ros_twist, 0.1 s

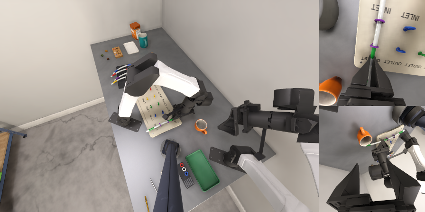R 149 -184 180, 24 67 -71, -73 60 32, 75. L 164 35 30, -12 13 -98, 71 70 1, 8. Camera -98 23 628, 46 17 -87, 35 -94 0

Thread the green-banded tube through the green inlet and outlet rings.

right_twist: {linear: {x: 0.000, y: 0.000, z: 0.000}, angular: {x: 0.00, y: 0.00, z: 0.00}}
right_gripper: {position: 0.075}
left_twist: {linear: {x: 0.004, y: -0.012, z: 0.006}, angular: {x: -0.04, y: -0.02, z: 0.00}}
left_gripper: {position: 0.000}
